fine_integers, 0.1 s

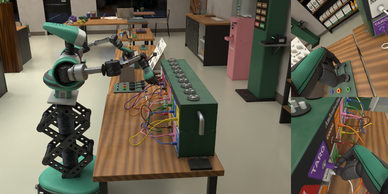R 649 -106 202, 57 7 -82, -17 -97 -20, 0, tips 15 37 124, 16 55 126, 6 44 65, -10 41 58, -21 41 52. L 471 328 263, 1 0 -100, -99 -17 -1, 13, tips 15 -27 124, 15 -67 125, 6 -43 74, -10 -40 66, -22 -39 60. Base. Camera 310 -2096 875, 12 93 -36, 99 -13 -2
64854,-10556,20199,-28493,3280,-8747,0,1481,3745,12437,1629,5471,12608,600,4412,6499,-965,4060,5793,-2148,4085,5215,47125,32833,26313,-24005,20210,-134,1328,1510,-2703,12422,1518,-6719,12520,624,-4343,7397,-1003,-3992,6601,-2153,-3880,5978,0,0,0

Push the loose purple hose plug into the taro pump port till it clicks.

65848,-10404,20469,-28463,3283,-8795,0,1790,6246,11328,2119,2761,11301,600,4512,6299,-965,4160,5593,-2118,4105,5199,47228,32847,26256,-24026,20217,-101,1352,1487,-2663,12419,1442,-6753,12516,615,-4342,7404,-1008,-3988,6592,-2130,-3876,5986,11,0,2
